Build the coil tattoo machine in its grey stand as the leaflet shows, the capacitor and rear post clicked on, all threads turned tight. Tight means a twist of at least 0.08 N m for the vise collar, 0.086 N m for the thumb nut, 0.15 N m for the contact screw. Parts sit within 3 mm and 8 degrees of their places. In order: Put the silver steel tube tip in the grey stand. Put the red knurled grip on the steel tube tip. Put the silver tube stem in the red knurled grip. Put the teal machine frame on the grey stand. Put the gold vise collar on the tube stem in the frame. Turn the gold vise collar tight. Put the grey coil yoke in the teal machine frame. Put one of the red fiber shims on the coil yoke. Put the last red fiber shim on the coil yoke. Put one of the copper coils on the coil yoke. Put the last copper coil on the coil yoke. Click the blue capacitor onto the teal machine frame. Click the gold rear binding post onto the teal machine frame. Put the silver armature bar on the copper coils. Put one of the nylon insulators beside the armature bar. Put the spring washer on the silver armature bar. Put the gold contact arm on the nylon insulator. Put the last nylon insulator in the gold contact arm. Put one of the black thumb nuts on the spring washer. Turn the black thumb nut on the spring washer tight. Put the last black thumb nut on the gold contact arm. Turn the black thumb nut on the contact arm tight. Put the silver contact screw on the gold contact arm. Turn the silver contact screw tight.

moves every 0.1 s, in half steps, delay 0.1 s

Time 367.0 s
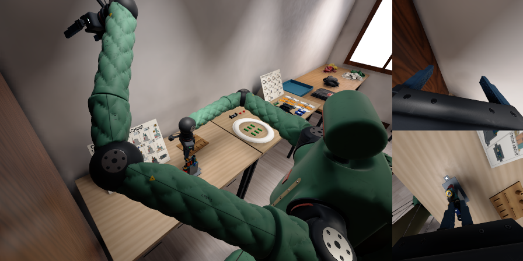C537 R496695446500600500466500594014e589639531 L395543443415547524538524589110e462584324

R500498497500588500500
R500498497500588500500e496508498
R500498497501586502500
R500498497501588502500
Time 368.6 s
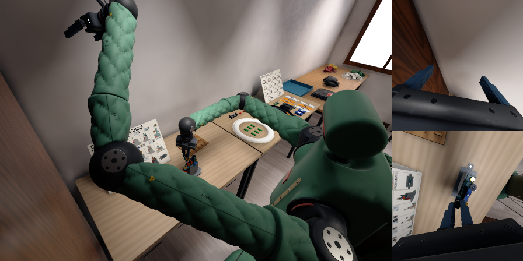C537 R496695446500600500596500472014e589644530 L395543443415547524538524589110e462584324

R502500499500550500500
R502500499500550500500
R503500497501550502500
R503498497501550502500
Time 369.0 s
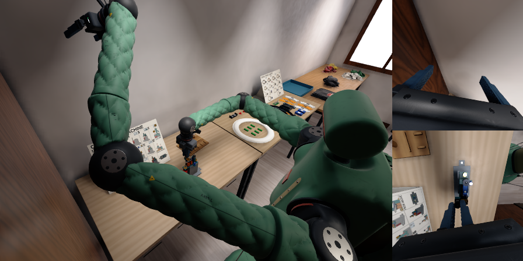C537 R496695446500600500579500438014e589644530 L395543443415547524538524589110e462584324

R502498499500550500500
R502500499500538500500
R503500497500524500500
R503500497500518500500
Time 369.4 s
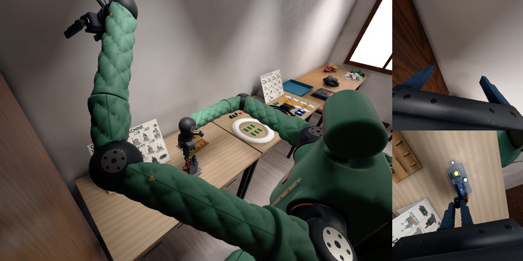C537 R496695446500600500553500415014e589646530 L395543443415547524538524589110e462584324

R503500497500516500500
R500498497500494500500
hold
hold
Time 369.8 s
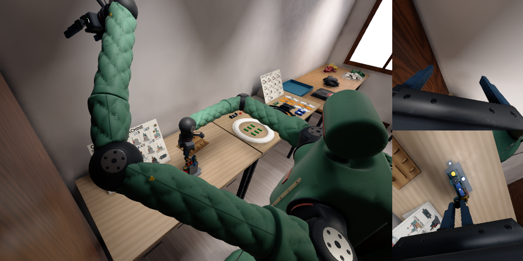C537 R496695446500600500547500412014e589646530 L395543443415547524538524589110e462584324

R503496497
hold
R503498497502504499500
R503500497502514499500
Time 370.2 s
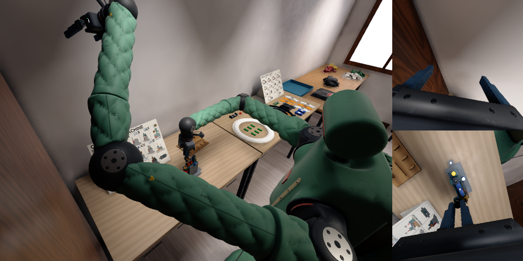C537 R496695446499600500549500413014e589646530 L395543443415547524538524589110e462584324

R503500497502518499500
hold
R503500497500504500500
hold
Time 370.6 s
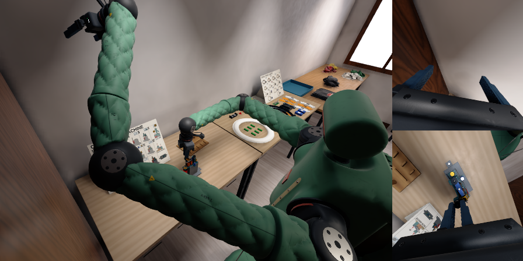C537 R496695446500600500541500409014e589646530 L395543442415547524538524589110e462584324

hold
hold
R500498497
hold
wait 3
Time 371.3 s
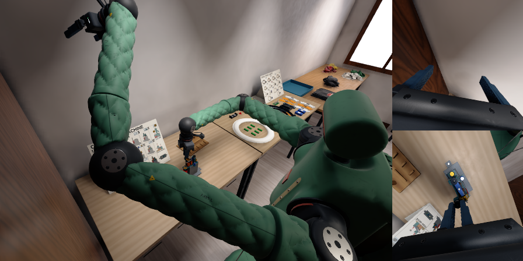C537 R496695446500600500540500408014e589647530 L395543443415547524538524589110e462584324

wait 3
R500498497500500500510
R500498497500500500508
hold
R502496496
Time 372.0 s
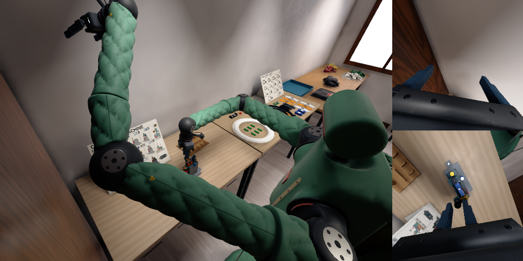C537 R496695446500600500540500408022e589647530 L395543443415547524538524589110e462584324

hold
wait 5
R502498496
hold
hold
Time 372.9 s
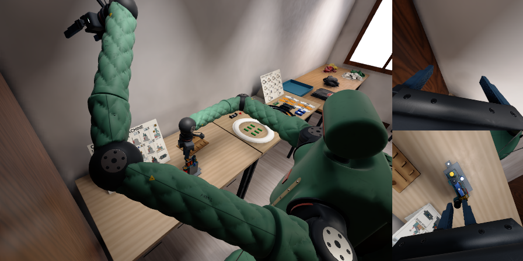C537 R496695446500600500540500408022e589647530 L395543443415547524538524589110e462584324

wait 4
R502484496502500499500
R504472502
R506472529500492500500
R508478558500480500500
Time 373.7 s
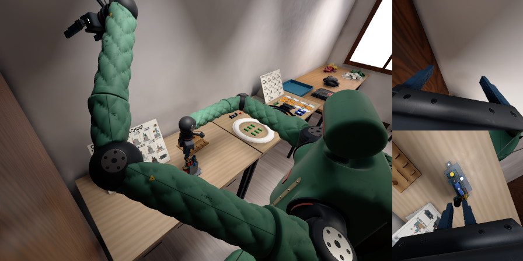C537 R496693446500600500540500408022e589645530 L395543443415547524538524589110e462584324

R513486579500464500500
R515494591500450500500
R515502597502442499500
R514506592502440499508 L501498494
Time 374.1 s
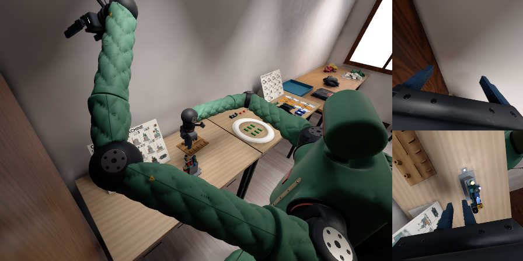C537 R499690465500600500567500425022e604642536 L395543443415546524538524589110e462584324

R513508588500440500500e550496513
R512510591500438500500e549496512
R513512588500438500500e544498510
R514516587500438500500
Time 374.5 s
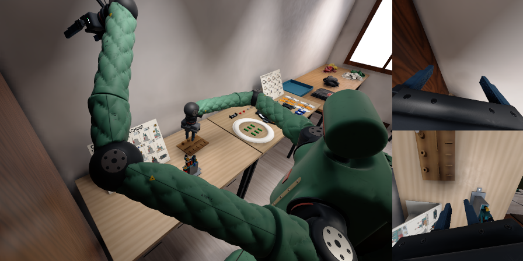C537 R501692483500600500591500458030e614641539 L395543443415547524538524589110e462584323

R513518585501440502500
R513522588503438500500
R512524584502440499500
R513528585500440500500
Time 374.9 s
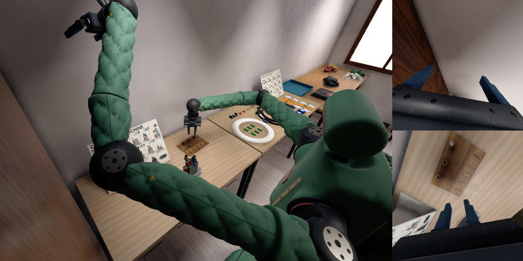C537 R504698505500600501600500509030e626641541 L395543443415546524538524589110e462584323

R512534584500442500500
R513540585502442499500
R513550582503444500500e504512499
R512558578501450502500e502512499
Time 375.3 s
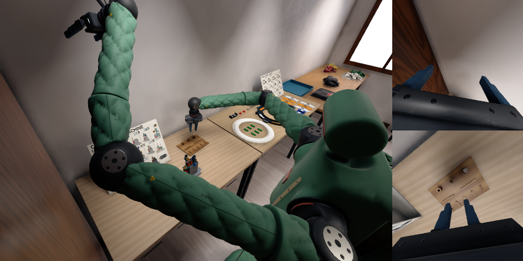C537 R506706522500600500589500546030e631643541 L395543443415547524538524589110e462584323

R508556561500468500500
R508554545500482500500
R505544525
R503530513
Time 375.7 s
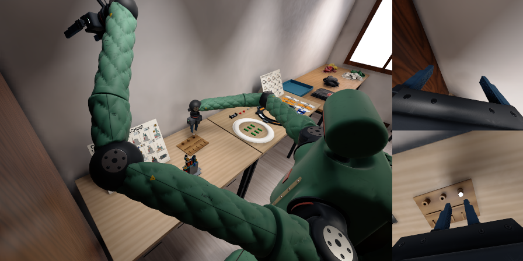C537 R508719537500600500573500568030e634645541 L395543443415547524538524589110e462584323

R501516504
R501506502
R502500499
hold
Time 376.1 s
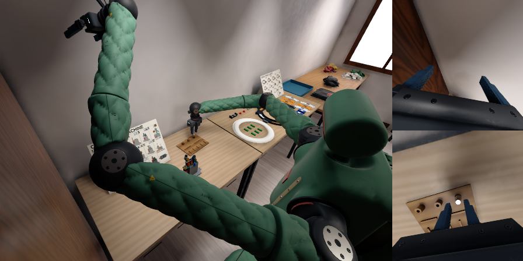C537 R508724539500600500573500568030e634647541 L395543443415547524538524589110e462584323

hold
hold
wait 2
R500506497
R503516497
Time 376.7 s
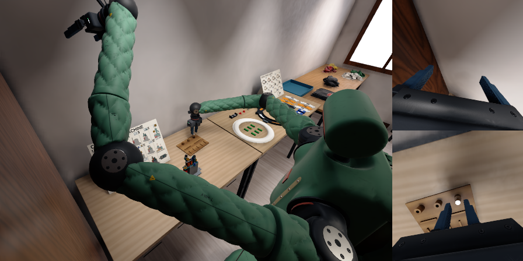C537 R508725539500600500573500568030e634647541 L395543443415547524538524589110e462584323

R503518497
R502514499
R500510497
R502504496
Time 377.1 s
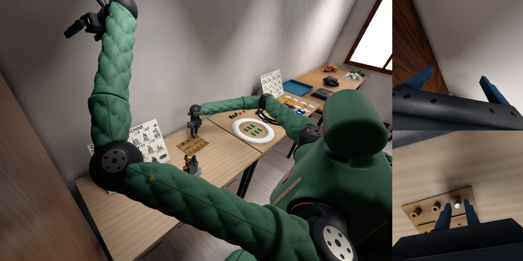C537 R508729539500600500573500568030e633648540 L395543443415547524538524589110e462584323

hold
hold
R502496499500500500480
hold
hold
